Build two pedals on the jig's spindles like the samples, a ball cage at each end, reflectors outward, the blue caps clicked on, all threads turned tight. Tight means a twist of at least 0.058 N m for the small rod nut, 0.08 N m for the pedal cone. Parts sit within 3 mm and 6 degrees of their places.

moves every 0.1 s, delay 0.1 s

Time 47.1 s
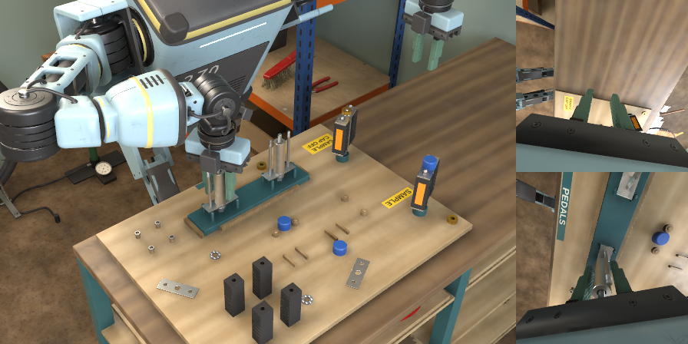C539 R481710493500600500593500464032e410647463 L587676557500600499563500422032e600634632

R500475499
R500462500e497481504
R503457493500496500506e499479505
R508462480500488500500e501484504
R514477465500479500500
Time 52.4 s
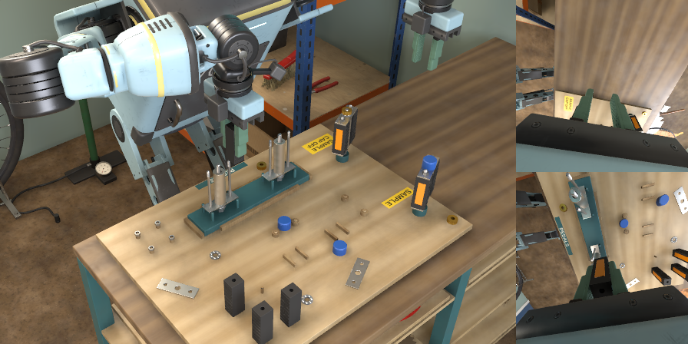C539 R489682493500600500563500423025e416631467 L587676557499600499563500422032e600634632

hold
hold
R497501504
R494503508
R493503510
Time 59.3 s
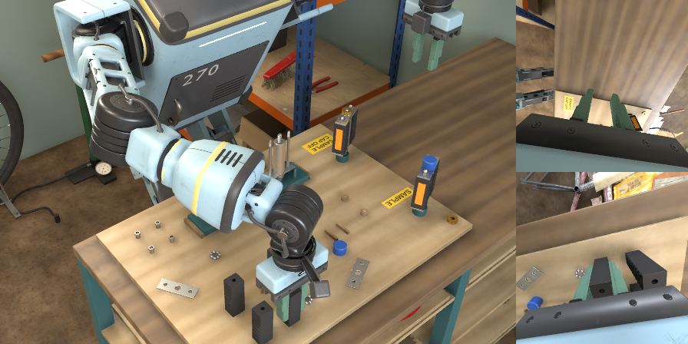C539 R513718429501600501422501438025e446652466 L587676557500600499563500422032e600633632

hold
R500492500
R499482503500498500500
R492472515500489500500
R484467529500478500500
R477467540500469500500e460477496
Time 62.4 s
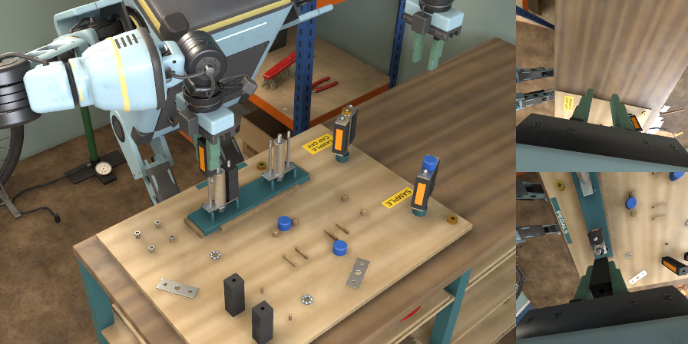C539 R476688489500600501563500422025e402636468 L587676557500600499563500422032e600634632

hold
hold
R500510500
R500522500
R500535500e499512496
R500542501e502513496
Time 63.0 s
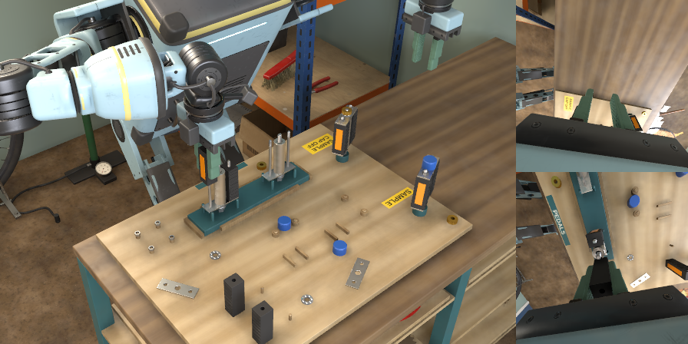C539 R476694489500600501563500422025e403638467 L587676557500600499563500422032e600633632

R500536501
R500526500500500499500
R500515500
R500507500
R500502500
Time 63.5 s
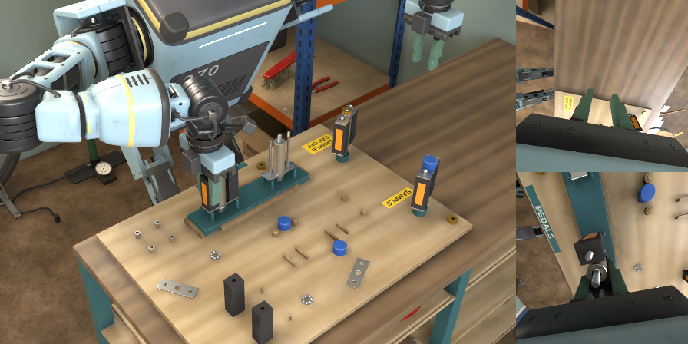C539 R477709489501600501562500422025e403645465 L587676557500600499563500422032e600633632

hold
hold
R500502500500500500510
hold
hold
hold
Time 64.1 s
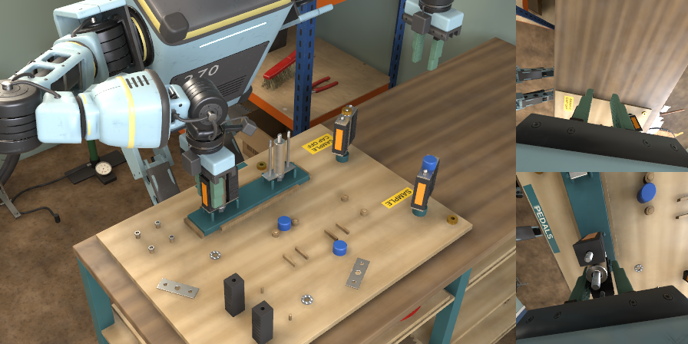C539 R477710489501600501563500422035e403645465 L587676557500600499563500422032e600633632

R500494500
R500486500
R500473500
R500459500
R503457489500507501503e499481505
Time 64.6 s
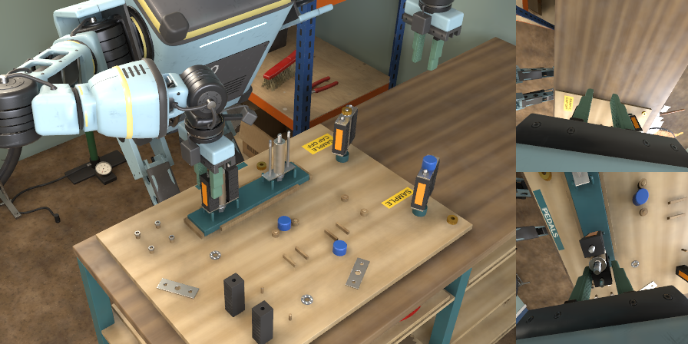C539 R476701489501600501562500422035e403643466 L587676557500600499563500422032e600633632

R510467470500519501500e504483504
R517483453501530500500
R521497443500536500500
R521505439500539500500
R521508438500540500500e523500496
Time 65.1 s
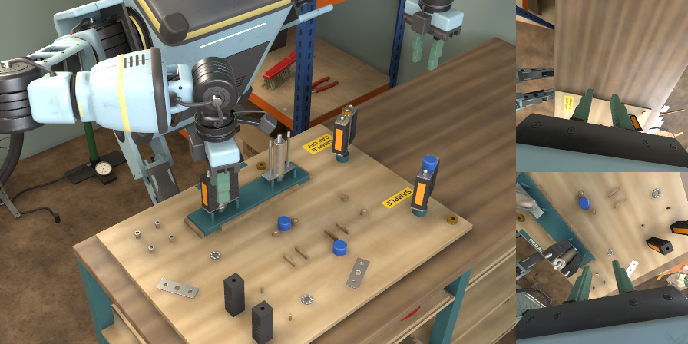C539 R484690469501600501521501402038e405637466 L587676557500600499563500422032e600634632

R522508438499540500500
R522507438499540501500
R521509440499539500500
R520509444499536500500e539505499
R518511449499533500500e540507501
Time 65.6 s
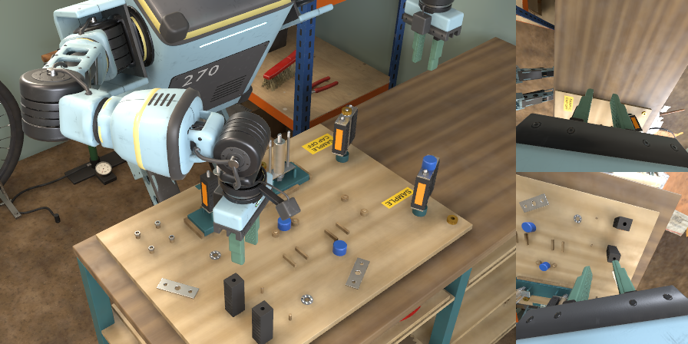C539 R495693436501600502451502413038e421639464 L587676557500600499563500422032e600633632

R515514458499527500500e539511501
R511518470499519500500
R507516483499511500500
R503512493499505500500
hold
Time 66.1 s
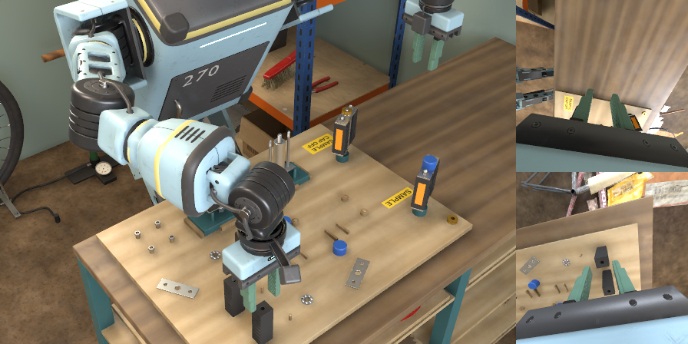C539 R501701420501600501422502437038e438644465 L587676557500600499563500422032e600634632

R500502499
hold
hold
R500508500
R500517500
R500526500
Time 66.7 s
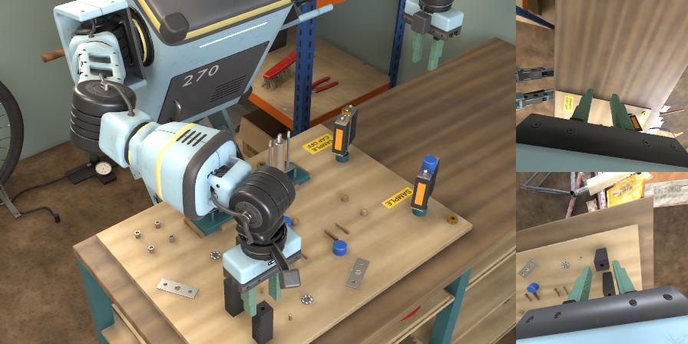C539 R502703419501600501422501438038e439645465 L587676557500600499563500422032e600634632

R501530500
R501528501
R500521501e501507499
R500513500
R501508500
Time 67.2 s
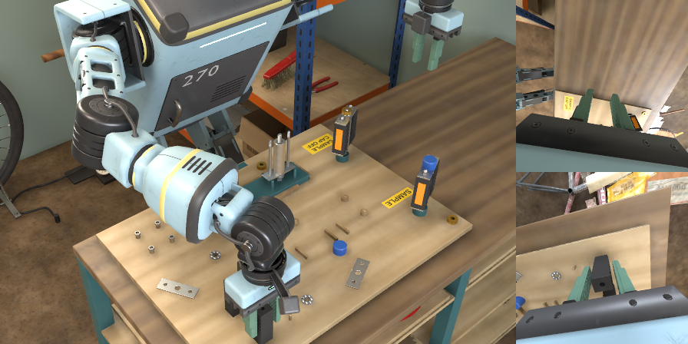C539 R502716420501600501422501438038e439652464 L587676557500600499563500422032e600634632

R500504500
hold
R500500500500500500462
hold
hold
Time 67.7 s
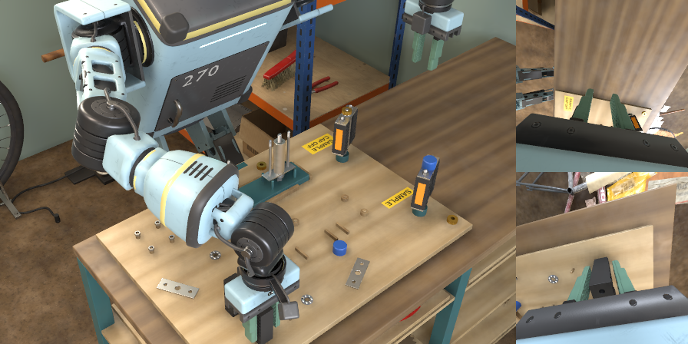C539 R502718419501600501422501438031e439653464 L587676557500600499563500422032e600634632

hold
hold
hold
R500491500
R500482503500498500500
R502473520500490500500
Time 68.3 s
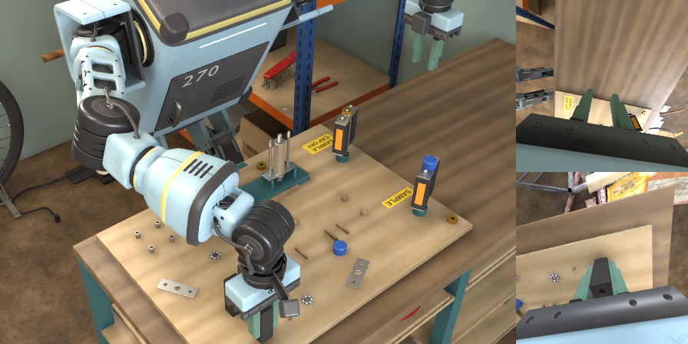C539 R502716420501600501422501437025e439652464 L587676557500600499563500422032e600634632

R504469540500480500500
R504470553500473500500e476476501
R505474561501469500500e480479502
R506477564501468500500e487481503
R506478564501468500500
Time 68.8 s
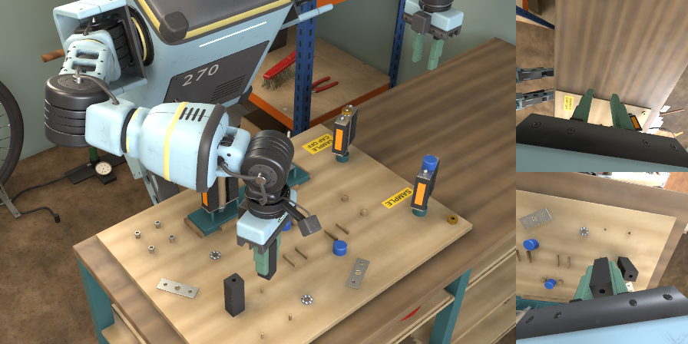C539 R504701444501600500455501411025e430642464 L587676557500600499563500422032e600633632

R506476565501467500500
R505477565501468501500
R505478565501468501500e508486505
R506477565501467500500e513483507
R506477564501467500500e517484508
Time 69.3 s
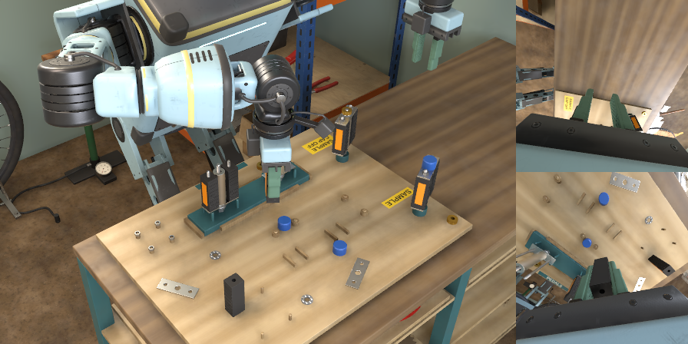C539 R506689478500600500514500401025e429634466 L587676557500600499563500422032e600633632

R505479561501469500500e520485509
R505485554501473500500
R504490544501478500500
R503499529501485500500
R501505516500492500500
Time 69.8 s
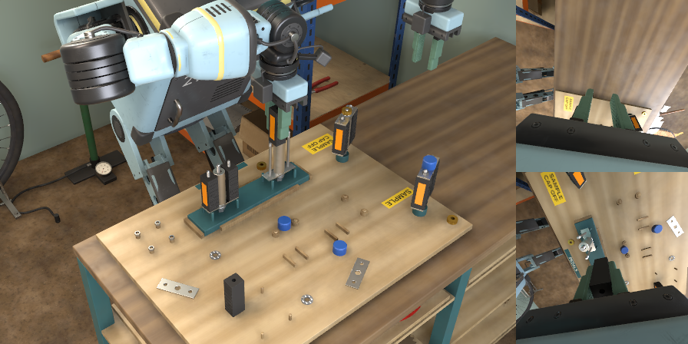C539 R508681506500600501559501419025e439627470 L587676557500600499563500422032e600634632

R501505506500497500500
R500502501
hold
hold
R497501504
R493503508
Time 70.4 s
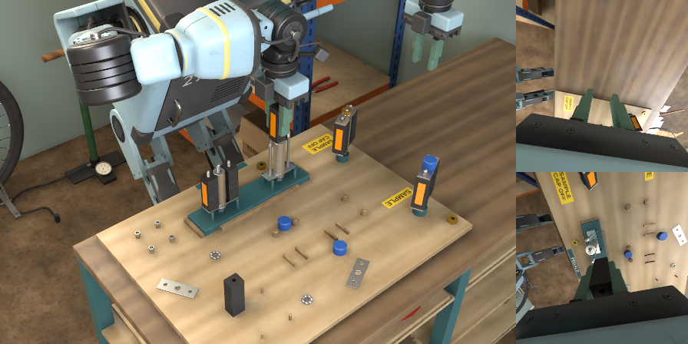C539 R509683509500600501563501422025e441628471 L587676557500600499563500422032e600634632

R492503509
R493504509
R496505506
R499508502
R500509500
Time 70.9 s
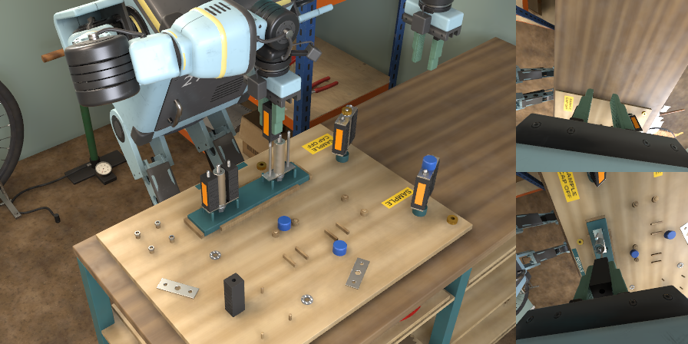C539 R505685513500600501563501422025e441628470 L587676557500600499563500422032e600634632

R500509500
R500505500e500500500
R500502500e500498501
hold
hold
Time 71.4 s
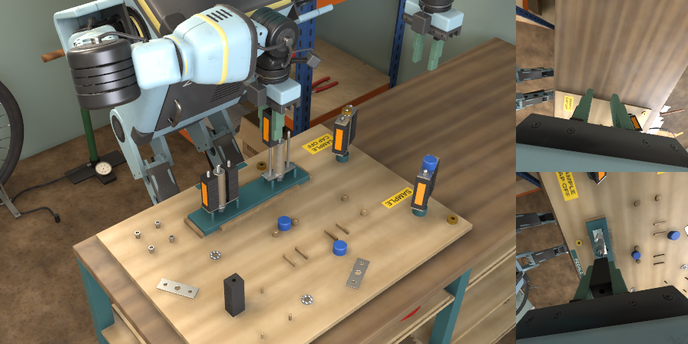C539 R506688513500600501563501422025e441629470 L587676557500600499563500422032e600634632

R500510500
R500522500
R500535500
R500541500e506519495
R499537501e507517497
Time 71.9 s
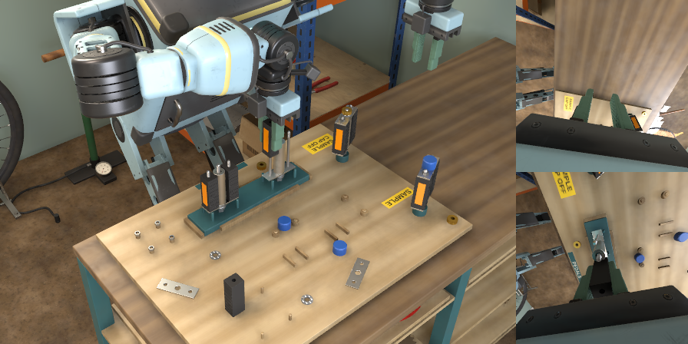C539 R506697513500600501562501422025e443633469 L587676557500600499563500422032e600634632

R500526500e505512498
R500515500e503507499 L500500500
R500507500
hold
hold
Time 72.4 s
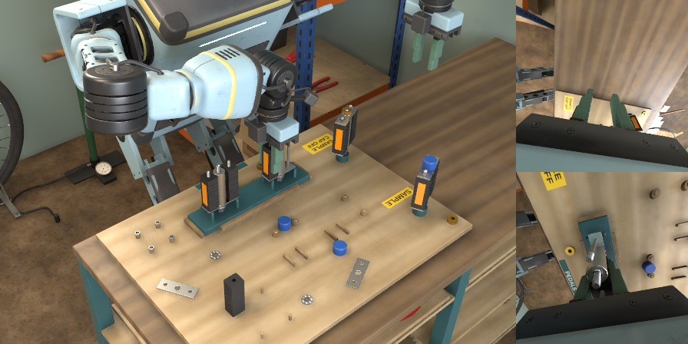C539 R506709513500600501562501422025e444639468 L587676557500600499563500422032e600633632

R500503500500500501510
hold
hold
R500500500
R500494500
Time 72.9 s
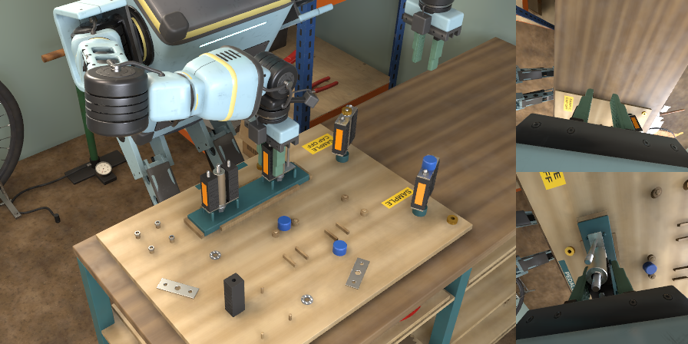C539 R506710513500600501562501422035e445639468 L587676557499600499563500422032e600633632

R500484500
R500470500
R500456499e492478505
R497456486500492500503e483481502
R492471464500479500500e471498494
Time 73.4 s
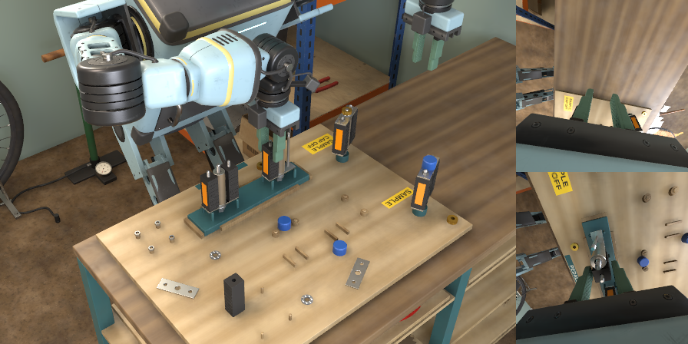C539 R506698513500600501562501422035e443634469 L587676557500600499563500422032e600633632

R488488445500469500500e466512490
R487500437500465500500e464519489
R488504437500463500500e468524490
R487506436500462500500e474522493
R487506436499463500500
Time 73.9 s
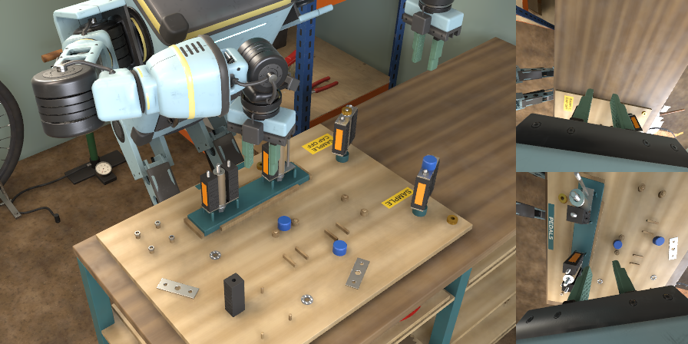C539 R500691486500600501593500464038e426639464 L587676557500600499563500422032e600634632

R487506437499464499500
R488506438499464499500
R488507438499464500500
R488508440499465500500e498506499
R490512449499469500500
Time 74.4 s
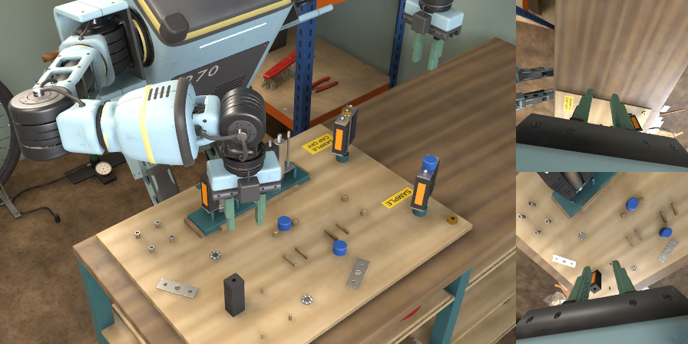C539 R493694452501600501595499530038e417647463 L587676557500600499563500422032e600634632

R492515459499475500500
R496517475499485500500
R499514489499493499500
R500508497
hold
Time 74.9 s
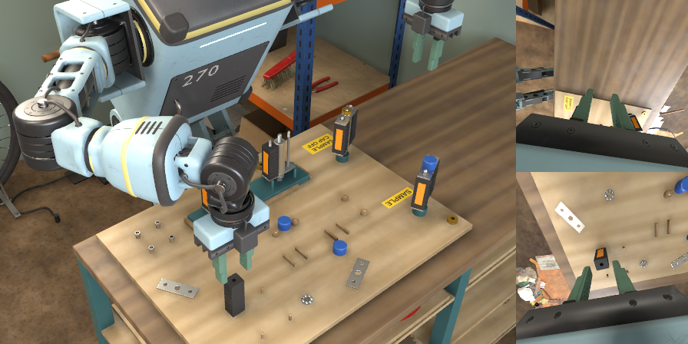C539 R490701434501600501578499562038e418651462 L587676557500600499563500422032e600634632

R501500500500500500500
hold
hold
R500508501
R500517501
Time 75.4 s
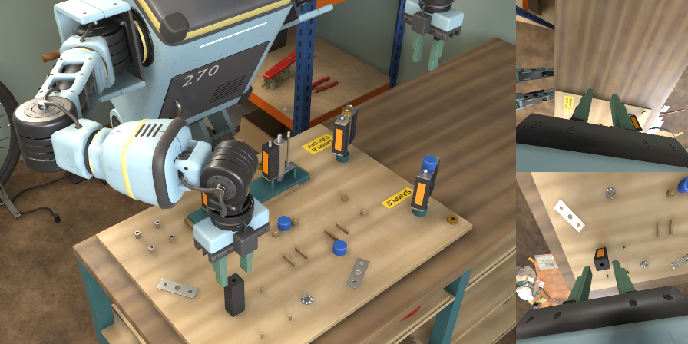C539 R490702434501600500578499563038e418651462 L587676557500600499563500422032e600633632

R500525501
R500529500
R500527500e502508499
R500521500
R500513500
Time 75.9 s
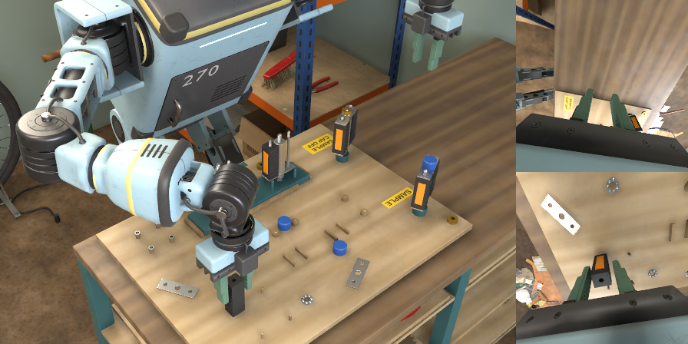C539 R490714434501600501578499563038e418656462 L587676557500600499563500422032e600633632

R500509500
hold
R500501500
R500500500500500500462
hold
